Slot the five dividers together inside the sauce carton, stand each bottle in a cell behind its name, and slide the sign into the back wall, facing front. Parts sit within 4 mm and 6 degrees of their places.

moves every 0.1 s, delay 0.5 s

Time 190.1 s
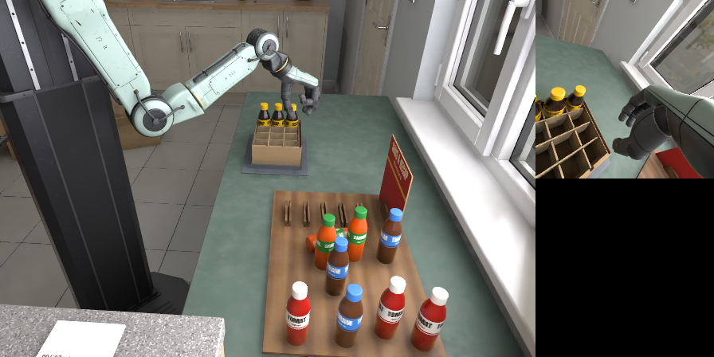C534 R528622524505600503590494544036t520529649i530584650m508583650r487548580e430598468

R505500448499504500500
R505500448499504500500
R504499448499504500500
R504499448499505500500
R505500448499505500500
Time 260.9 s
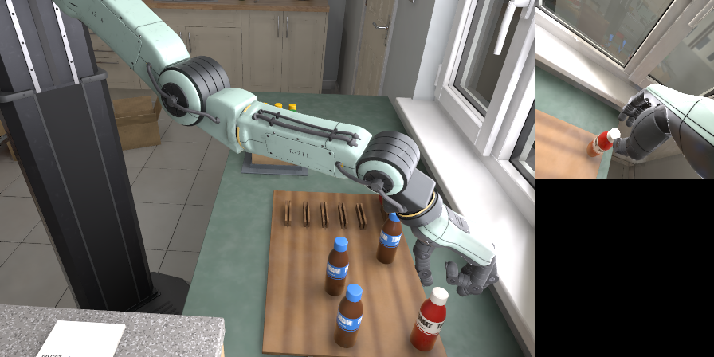C534 R578625360505600499598495479035t519529649i531584650m508584650r487549580e471561406

R499511500t500504500i500495500m500495500
R500504500i500495500m500495500
Rt500499500i500494500m500500499
Rt500505499i499497499m500497499
Rt502518495i498493498m500492497r500500497
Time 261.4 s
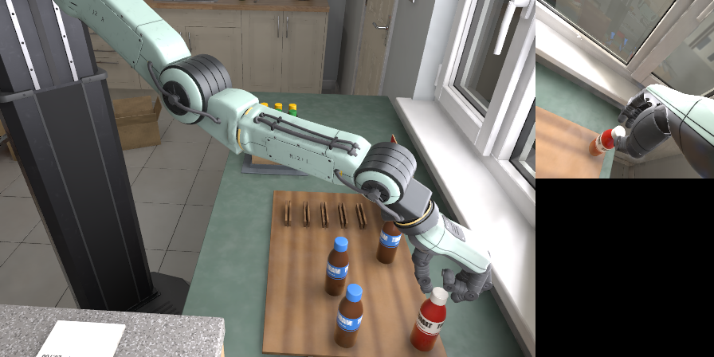C534 R578632360505600498598495480025t519534649i531578650m508578650r487549580e473559406

Rt502523493i498492497m500490496r500500496
Ri499491497
Rt502521493i499489496m499489495r500500497
Rm499489496r500500497
Rr500500497
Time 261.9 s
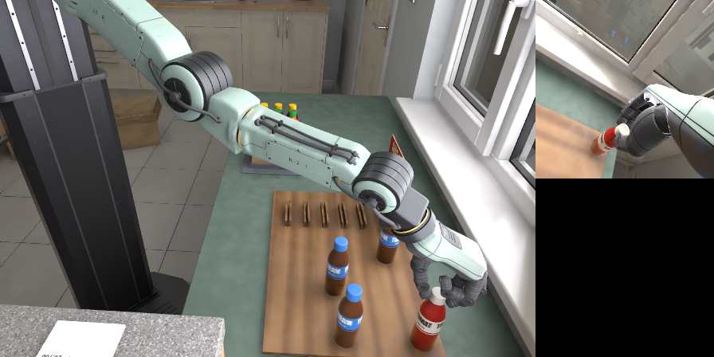C534 R578633361505600498598495479020t519535649i531573650m508575650r487549580e473559406

Ri498490497r500501497
R500499501r500501497
R498492505
R496484509r500501497
R493483516500501499500t502522493i498489496
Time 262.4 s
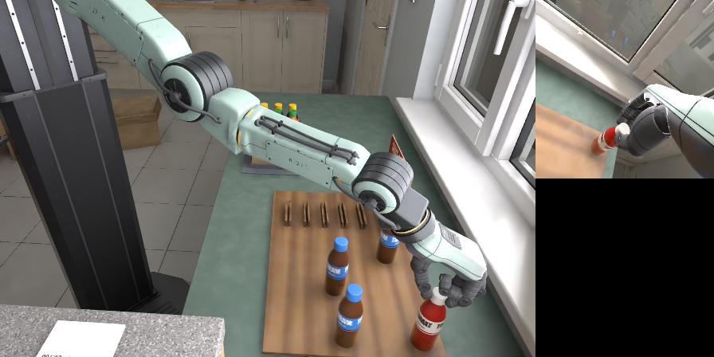C534 R578634361505600498598495479017t520537648i531573650m508574650r487549574e473559406

R489489524500502500500t502525492i498488496m500487495
R486495530500503500500t503528490i497486495m500486494r499501499
R485495534500503500500t503529489m499485493
R483495539500504501500m499485493
R481495544500504501500i498485495
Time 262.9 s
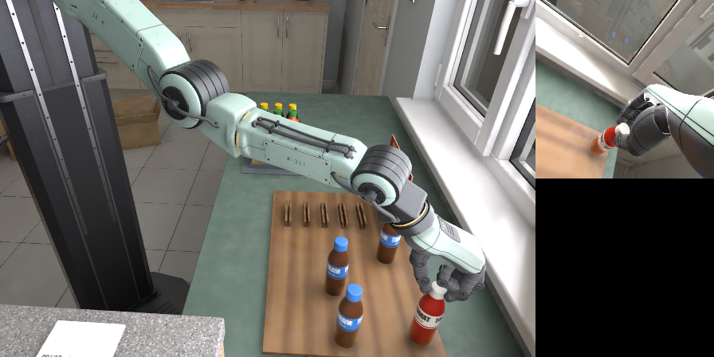C534 R577629363505600498598494479017t520538648i531573650m508574650r487550569e468567410

R479495548500504500500
R478494550501504500500
R478494550501505501500
R478494550500505501500
R478494550500504501500
